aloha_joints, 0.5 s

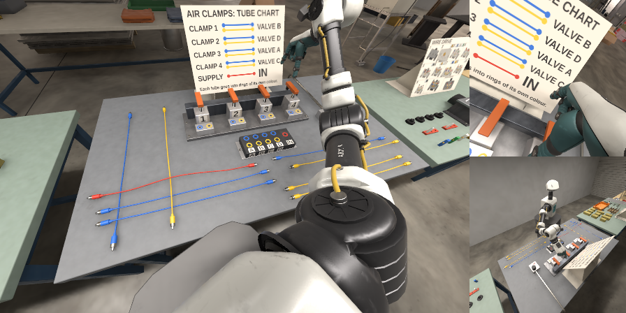R joints 54 63 76 54 -95 11, 489 -629 208, 3 15 -99, 92 -39 -4, 72, tips 15 -12 123, 15 106 124, 6 44 74, -10 40 66, -21 39 60. Torso joints 266. Base. Camera 102 -52 503, 43 -38 -82, -59 -80 6
[0.941, 1.099, 1.333, 0.947, -1.655, 0.196, 0.75, 0.015, -0.012, 0.123, 0.015, 0.106, 0.124, 0.006, 0.044, 0.074, -0.010, 0.040, 0.066, -0.021, 0.039, 0.060, 0.266, 0.000, 0.000, 0.000]

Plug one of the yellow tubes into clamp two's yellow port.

[0.930, 1.051, 1.285, 0.874, -1.652, 0.170, 0.75, 0.015, -0.012, 0.123, 0.016, 0.106, 0.124, 0.006, 0.044, 0.074, -0.010, 0.041, 0.066, -0.021, 0.039, 0.060, 0.266, 0.000, 0.000, 0.000]
